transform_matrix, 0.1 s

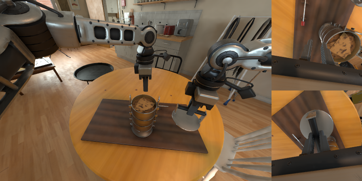R 369 -174 217, 1 0 -100, -96 28 -1, 15. L 472 1 236, -2 -8 -100, -100 -1 2, 24. Base. Camera 124 9 496, 77 9 -63, 11 -99 0
right matrix: -0.278 -0.961 0.007 0.369 -0.961 0.278 0.002 -0.174 -0.004 -0.006 -1.000 0.217; gripper: 0.015
left matrix: 0.009 -1.000 -0.020 0.472 -0.997 -0.007 -0.082 0.001 0.082 0.021 -0.996 0.236; gripper: 0.024
base: 0.000 0.000 0.000

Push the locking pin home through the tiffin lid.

right matrix: -0.232 -0.973 -0.002 0.368 -0.973 0.232 0.001 -0.157 0.000 0.003 -1.000 0.266; gripper: 0.001
left matrix: 0.011 -1.000 -0.010 0.511 -0.981 -0.008 -0.194 -0.002 0.193 0.012 -0.981 0.205; gripper: 0.032
